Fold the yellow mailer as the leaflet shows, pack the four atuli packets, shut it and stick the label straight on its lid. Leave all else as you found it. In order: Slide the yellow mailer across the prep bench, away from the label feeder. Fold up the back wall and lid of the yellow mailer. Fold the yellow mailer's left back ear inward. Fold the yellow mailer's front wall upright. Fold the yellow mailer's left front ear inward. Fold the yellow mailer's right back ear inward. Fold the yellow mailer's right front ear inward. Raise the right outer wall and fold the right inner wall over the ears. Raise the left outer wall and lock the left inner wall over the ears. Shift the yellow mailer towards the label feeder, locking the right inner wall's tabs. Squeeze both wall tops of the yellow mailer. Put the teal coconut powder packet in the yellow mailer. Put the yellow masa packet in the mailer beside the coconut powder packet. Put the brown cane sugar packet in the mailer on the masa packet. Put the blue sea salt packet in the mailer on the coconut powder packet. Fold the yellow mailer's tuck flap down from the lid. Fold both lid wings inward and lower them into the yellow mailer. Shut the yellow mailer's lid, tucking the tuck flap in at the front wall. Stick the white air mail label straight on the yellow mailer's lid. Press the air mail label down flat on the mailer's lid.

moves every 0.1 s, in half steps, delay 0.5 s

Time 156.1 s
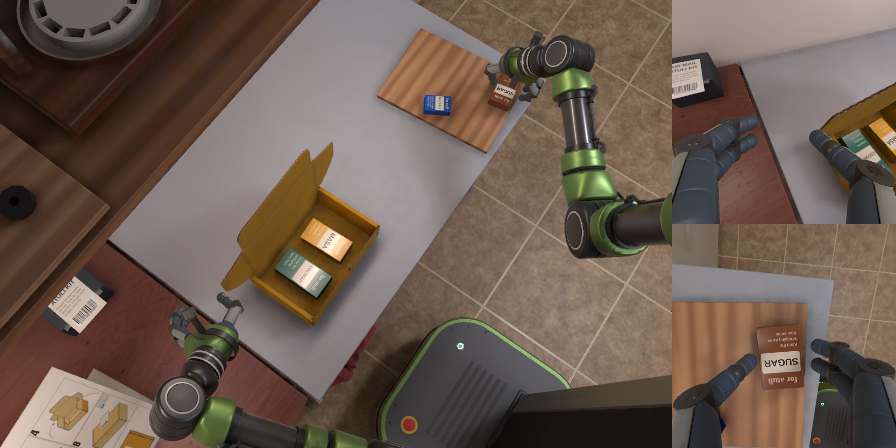C571 R600803431509598519591500458056t500463646i512536647m488536647e617748327 L440769295468569565590500544055t500537645i512464647m488464646e523745226

hold
Ri500495500m500495500
R501498498i500495500m500495500
Rt500501500i500499500m500499500
Rt500508499i500496499m500497499
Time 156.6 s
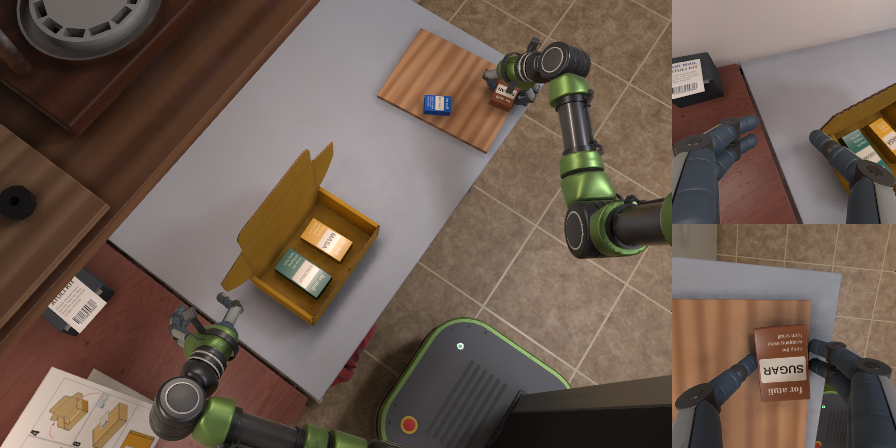C571 R600806431509598519591500458051t500464646i512532647m488532647e617748327 L440769295468569565590500544055t500537645i512464647m488464646e523745226

Rt500514497i500493498m500492498
Rt500517496i500489497m500489497
hold
Rt500515497i500487497m500487497
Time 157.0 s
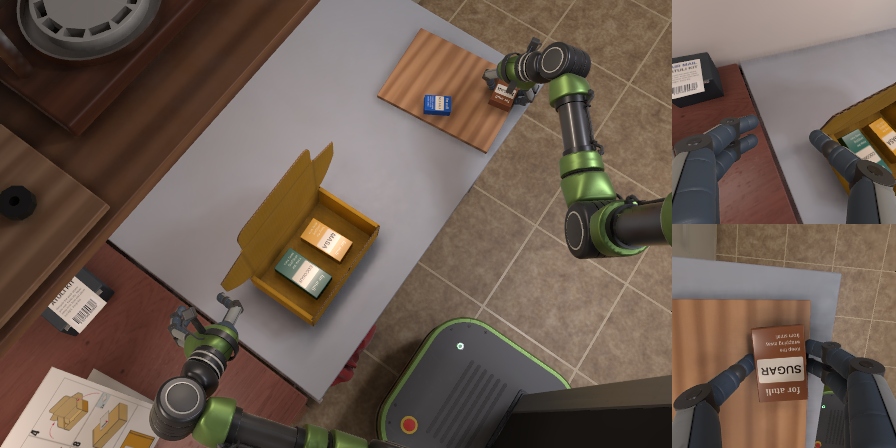C571 R601806431509598519591500458049t500463645i512529647m488529647e617748327 L440769295468569565590500544055t500537645i512464647m488464646e523745226

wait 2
R501456498
R499414497
R492388490500496500500
R479390477500492500500
R455414455500482500500
